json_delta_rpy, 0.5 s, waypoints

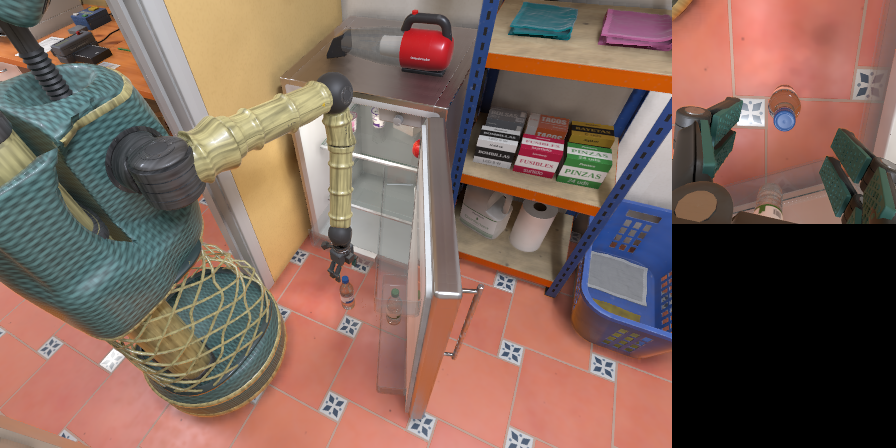R 448 -368 286, -1 3 -100, 98 -17 -1, 86. Camera -232 -893 1541, 52 41 -75, 53 -84 -9

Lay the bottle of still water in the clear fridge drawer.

{"arm": {"position": {"x": 1.1, "y": -1.6, "z": 12.0}, "rotation": {"roll": -0.4, "pitch": 0.3, "yaw": 4.0}, "grip": 0.80}}
